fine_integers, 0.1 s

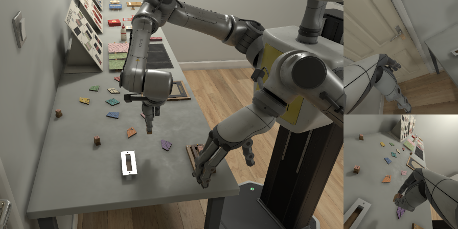R 555 -114 96, 1 3 -100, -28 -96 -3, 3, tips 16 35 134, 17 62 136, 7 48 71, -11 45 62. L 551 308 264, 0 0 -100, -100 0 0, 104, tips 9 10 133, 25 -112 135, 6 -113 135, -11 -113 131. Base. Camera 875 701 705, -37 -75 -54, -91 42 4
55488,-11407,9600,-30805,4449,-159,342,1607,3536,13389,1734,6244,13560,700,4752,7065,-1122,4513,6215,55129,30831,26384,22197,-22183,-10,10370,877,990,13309,2491,-11246,13484,648,-11256,13531,-1139,-11323,13129,0,0,0

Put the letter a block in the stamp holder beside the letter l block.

52550,-9424,10030,-29473,9279,-191,0,1704,4725,13107,1920,5040,13156,699,4852,6765,-1121,4563,6101,55128,30845,26397,22209,-22195,-3,10370,877,990,13309,2491,-11246,13485,649,-11256,13531,-1138,-11323,13129,2,0,0
